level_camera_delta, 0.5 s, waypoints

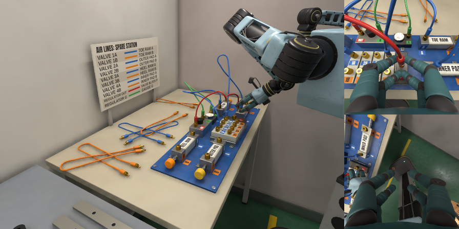R 575 209 976, 0 100 0, 100 0 -7, 26, tips 18 -21 131, 19 22 130, -19 21 131, -19 -21 131. L 323 377 936, -64 68 36, 50 1 87, 7, tips 19 10 130, 19 -13 130, -19 -4 130, -19 5 130. Base. Camera 495, -1 40 92, 100 2 0

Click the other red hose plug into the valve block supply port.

R501500500501500501499i500500500m500500500r500500500 L491502505500501499493t500471482i500545460m500539463r500461463 B500500500
